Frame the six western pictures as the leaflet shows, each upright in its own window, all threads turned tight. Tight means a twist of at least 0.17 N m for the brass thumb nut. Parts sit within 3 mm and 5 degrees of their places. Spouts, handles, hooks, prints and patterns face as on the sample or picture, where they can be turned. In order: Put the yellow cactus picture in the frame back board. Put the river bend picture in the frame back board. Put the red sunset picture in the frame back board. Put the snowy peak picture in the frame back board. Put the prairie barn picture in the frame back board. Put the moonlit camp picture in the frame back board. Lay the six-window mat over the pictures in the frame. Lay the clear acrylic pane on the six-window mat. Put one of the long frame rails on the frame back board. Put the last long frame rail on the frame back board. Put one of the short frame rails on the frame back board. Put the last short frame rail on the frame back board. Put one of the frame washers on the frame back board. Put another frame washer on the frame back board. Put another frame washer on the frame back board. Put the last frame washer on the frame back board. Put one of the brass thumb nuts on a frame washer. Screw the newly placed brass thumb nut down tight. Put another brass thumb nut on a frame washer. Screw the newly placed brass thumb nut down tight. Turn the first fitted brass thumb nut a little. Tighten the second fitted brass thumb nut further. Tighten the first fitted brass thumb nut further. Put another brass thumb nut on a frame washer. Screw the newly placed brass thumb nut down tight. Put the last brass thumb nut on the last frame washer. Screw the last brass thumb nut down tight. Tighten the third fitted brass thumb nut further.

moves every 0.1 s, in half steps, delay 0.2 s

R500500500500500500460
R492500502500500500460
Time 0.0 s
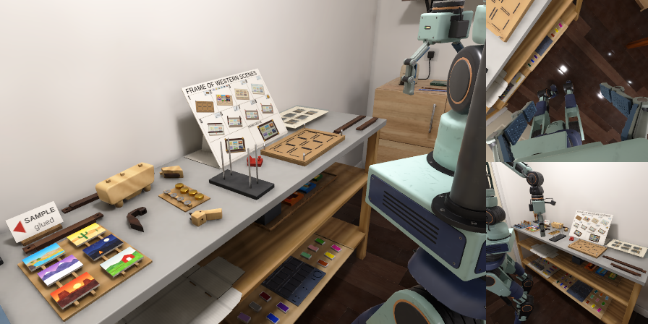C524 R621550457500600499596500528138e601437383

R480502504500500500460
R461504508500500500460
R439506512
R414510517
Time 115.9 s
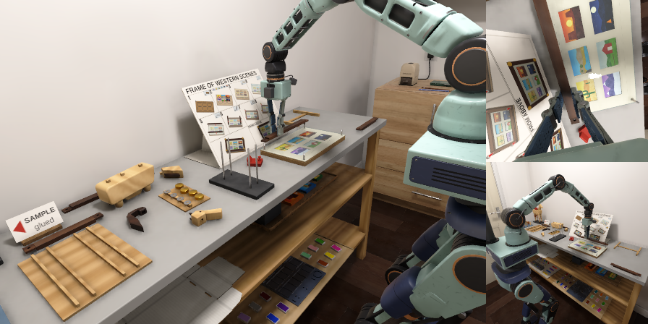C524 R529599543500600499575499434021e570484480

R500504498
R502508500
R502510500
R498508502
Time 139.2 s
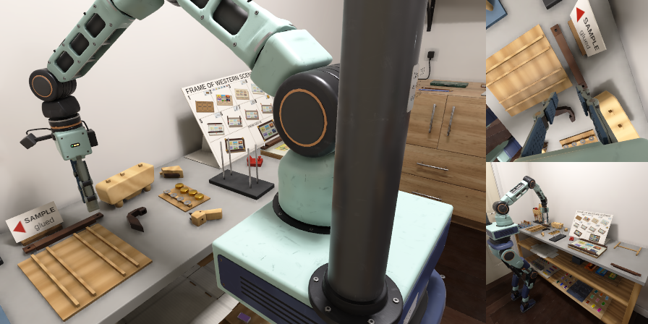C524 R399595423502600498438503578046e473479408

R454542505501486504500
R482538503501494504500
R496524503
R500510500
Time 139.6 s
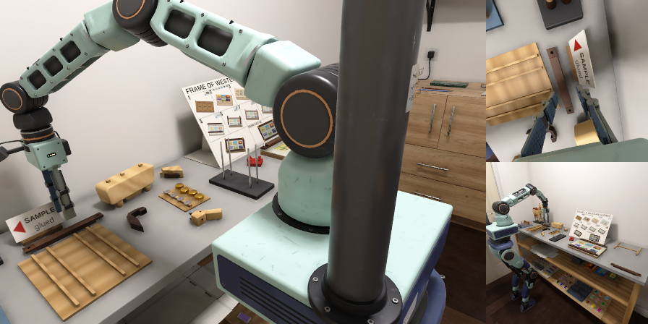C524 R384602424502600499426502567046e462495406

hold
hold
hold
hold
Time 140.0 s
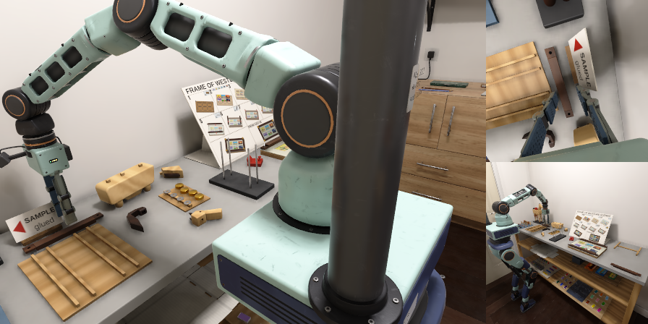C524 R384604424500600499425501567046e461496407

R501506496500500500492
R504514491
R510524488
R510530486
R506528491
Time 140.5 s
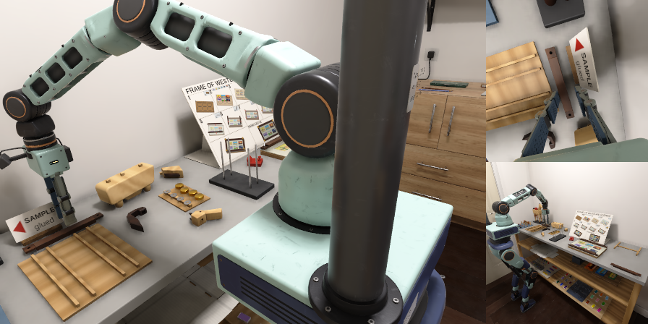C524 R384605423500600499425501567038e461496407

R502520498
R500510500
hold
R500502498500500500462
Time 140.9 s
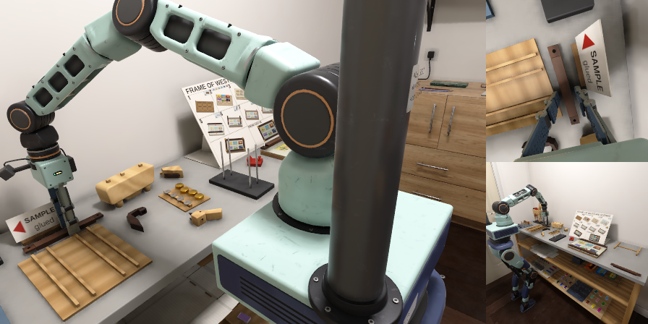C524 R386611421500600500425501567038e460498407

hold
R500502500
hold
hold
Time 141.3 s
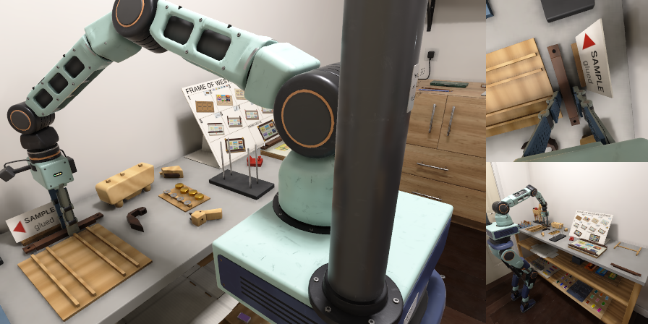C524 R386611421500600500425501567024e460498407

hold
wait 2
R500488500
R500472500
R500450500
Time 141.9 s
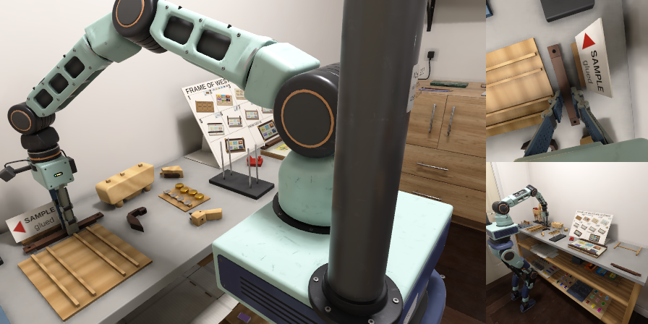C524 R386611421500600500425501567021e460498407

R500430502
R508410511
R515398528
R531400555
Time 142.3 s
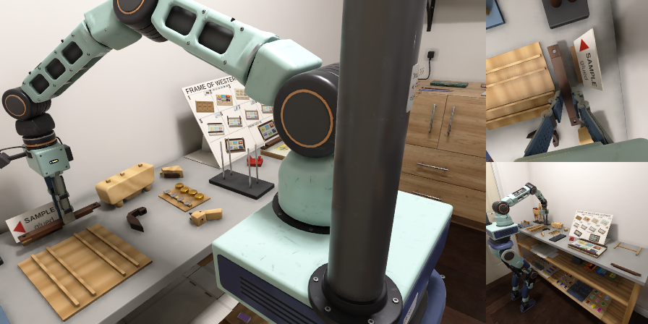C524 R386601421500600500425500567021e463492406

R546418579e548470527
R557444593e548484536
R562464600e546490536
R570496601500502498500e544500538
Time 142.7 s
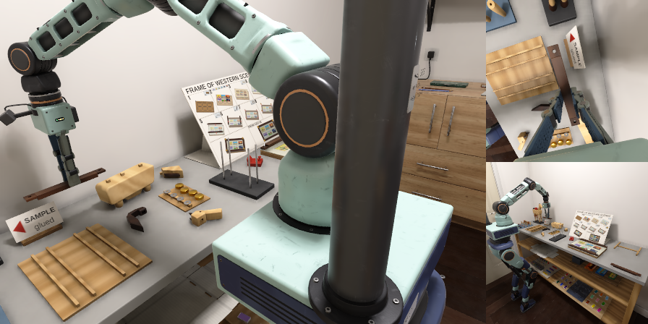C524 R392580432500600500425500567021e472482408

R575522596500508500500
R581522594502520500500
R587504593502532500500
R590490585500540500500
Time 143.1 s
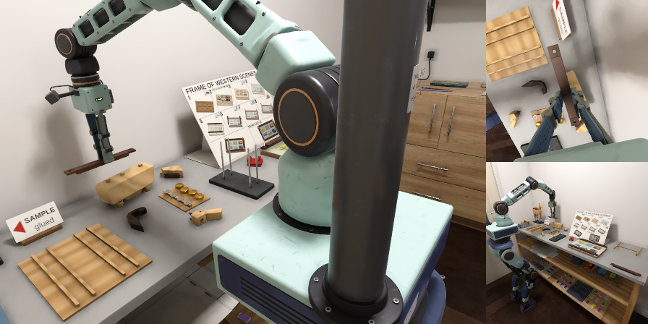C524 R407578454500600499427501569021e482481417

R597484581500544498500
R600480576500544498500
R604480576502544498500
R607480567502542500500
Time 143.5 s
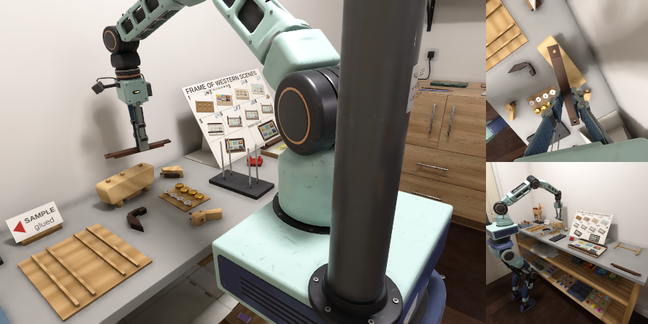C524 R427577473500600499449501586021e493479422

R607482561500542500500
R611478558500542500500e557488509
R614476555500542498500
R613474550500540498500
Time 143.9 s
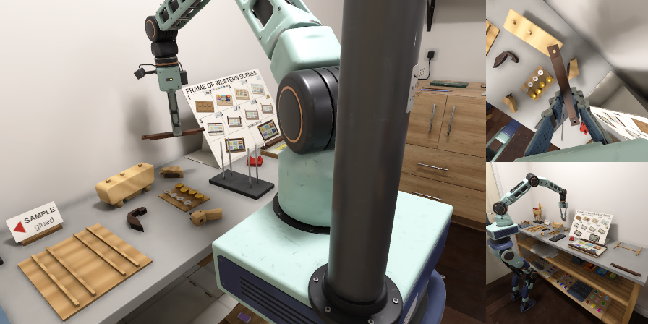C524 R451573488500600499480501598021e504475424

R617476545500540500500
R618496541500538500500
R619518538500538500500
R614542533500536498500
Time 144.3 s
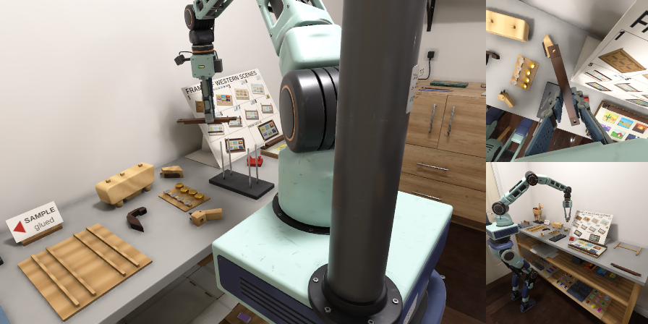C524 R476568499500600499512501599021e516473425

R611558528502534498500
R604566523502532500500
R606570520502532500500
R601570519500528500500
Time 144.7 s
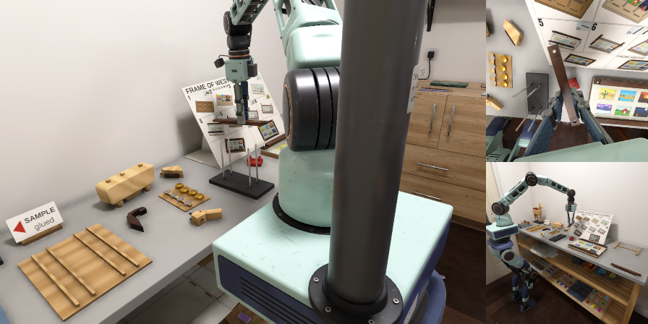C524 R501576506500600499538501592021e525475428

R591568517500526500500
R576558514502522498500
R561544511502516498500
R542530506502512500500
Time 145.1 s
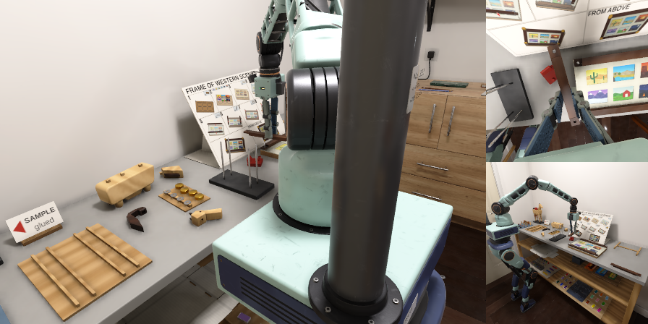C524 R525593510500600499560501580021e535484433

R525520503500508500500
R511508502
hold
hold
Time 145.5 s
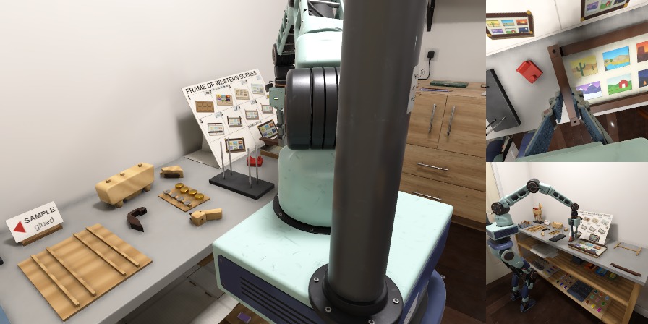C524 R533599512500600499566501575021e538487435

R500500498
hold
R500502500
R500508500
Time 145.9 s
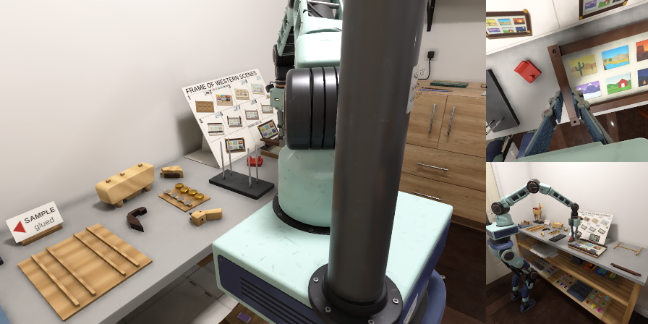C524 R533599511500600499566501575021e538487435

R498516500
R498518500
R500518500
R500512500
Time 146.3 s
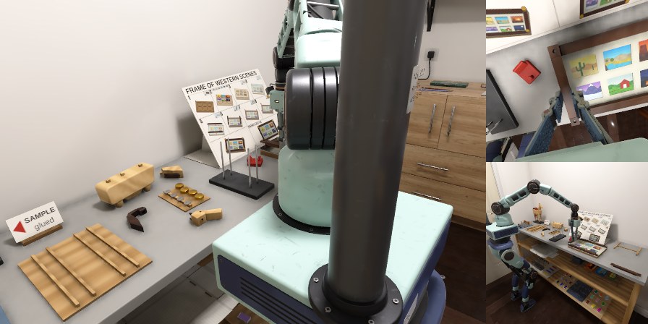C524 R533602511500600499566501575021e538489436

R500510498
R500512498
R500514498
R498510500
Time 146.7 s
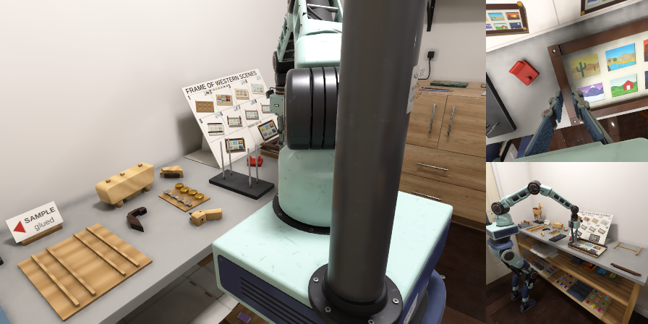C524 R533604511500600499566500575021e538490436

hold
hold
R500502500500500500512
hold
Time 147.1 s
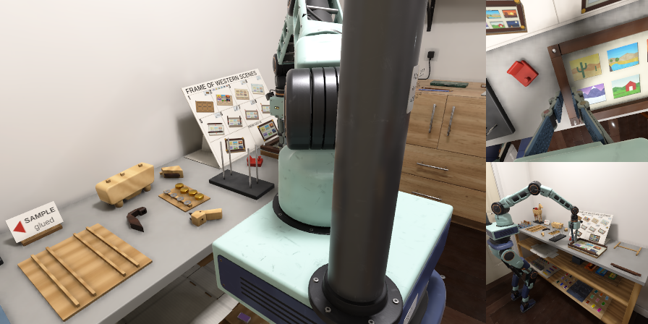C524 R533606511500600499566500575021e538491437

hold
hold
R500498500
R500488500
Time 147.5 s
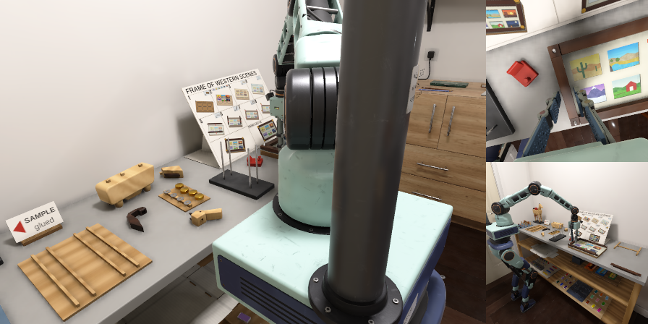C524 R533606511500600499566501575033e538491437

R502478500500502500513
R508474500500510500500
R519474503500522500500
R529478505500536500500
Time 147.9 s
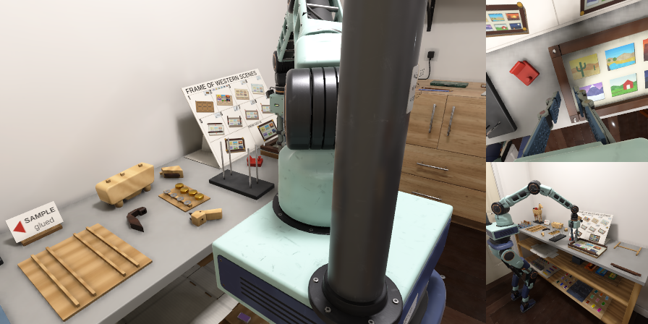C524 R533603511500600499567500574036e538489436

R537484503500546500500
R544486506500554500500e516500499
R548486507500560500500
R550488505500562500500
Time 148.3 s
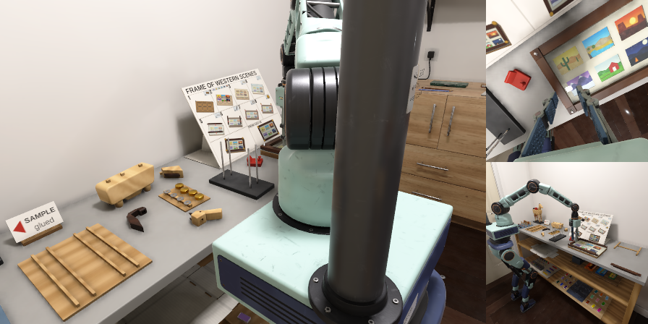C524 R540599512500600499586500552046e539487435

R548490505500562500500
R548492505500562500500
R550494507500562500500
R550494507500562500500
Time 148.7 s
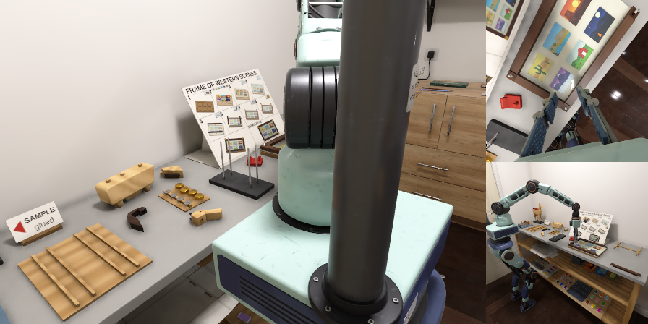C524 R551596513500600499600500506046e542488435

R548496507500560500500
R544500506500556500500
R540502505500550500500
R531500504500540500500
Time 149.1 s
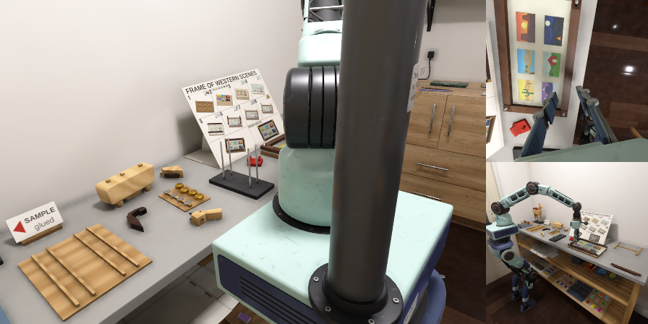C524 R562595515500600499592500461046e544491436

R525502503500532500500
R516502501500522500500
R513500502500514498500
R504500501
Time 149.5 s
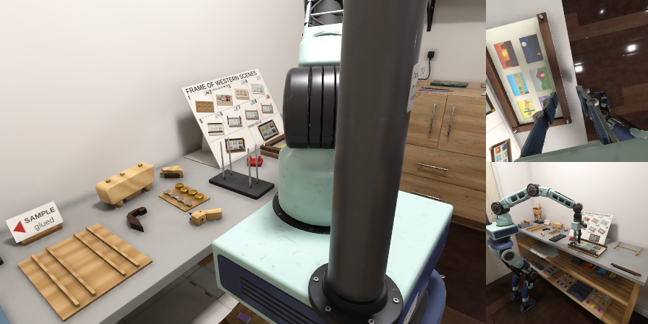C524 R568595516499600499577500436046e546495437

hold
hold
hold
B500499500
B500497500
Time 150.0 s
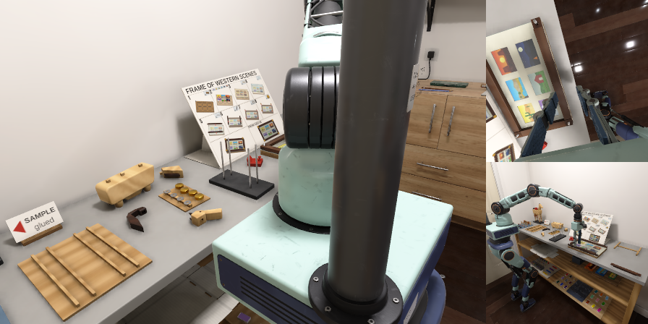C524 R569595516500600499574499433046e546495437

B500493500
B500490500
B500486500
B500483500
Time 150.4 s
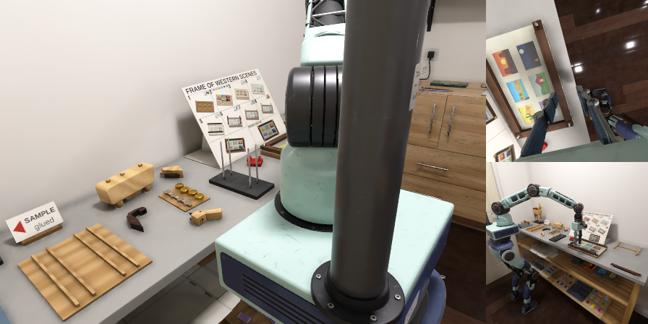C524 R570595517500600499574499433046e547495438

B500480500
B500477500
B499474500
B499471500
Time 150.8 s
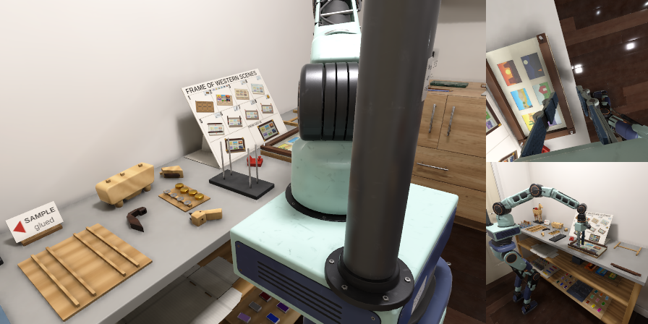C524 R576595523500600499574499433046e552495443

B500469500
B500468500
B500466500
B499464500
